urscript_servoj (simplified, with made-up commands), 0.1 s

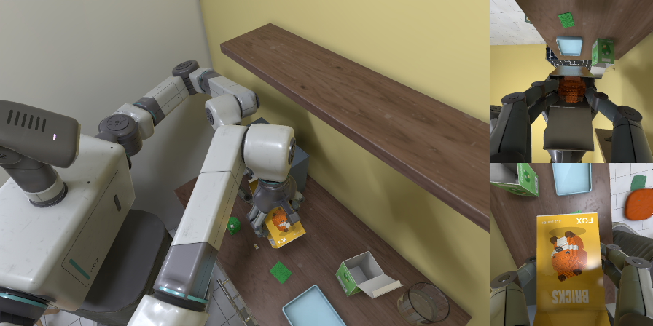R joints 126 7 -83 88 104 -102 -135, 593 69 202, 4 -5 -100, -80 -60 -1, 67, tips 0 -44 145, 12 39 146, -12 40 146. L joints 94 77 -62 126 -79 41 85, 557 121 226, 53 -71 -46, 80 60 0, 40, tips 0 29 146, 12 -28 146, -12 -28 147. Torso joints 114. Camera 622 -216 761, -18 62 -77, 98 17 -10
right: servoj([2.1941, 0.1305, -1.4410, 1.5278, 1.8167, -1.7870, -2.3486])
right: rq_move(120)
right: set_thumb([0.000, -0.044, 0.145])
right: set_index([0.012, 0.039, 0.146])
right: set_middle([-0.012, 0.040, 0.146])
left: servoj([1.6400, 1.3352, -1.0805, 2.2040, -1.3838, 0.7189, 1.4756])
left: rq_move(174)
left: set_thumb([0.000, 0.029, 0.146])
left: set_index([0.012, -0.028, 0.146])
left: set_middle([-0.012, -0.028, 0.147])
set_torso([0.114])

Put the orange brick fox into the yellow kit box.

right: rq_move(150)
right: set_thumb([0.000, -0.036, 0.145])
right: set_index([0.012, 0.032, 0.145])
right: set_middle([-0.012, 0.032, 0.146])
left: rq_move(158)
left: set_thumb([0.000, 0.034, 0.146])
left: set_index([0.012, -0.033, 0.146])
left: set_middle([-0.012, -0.034, 0.147])
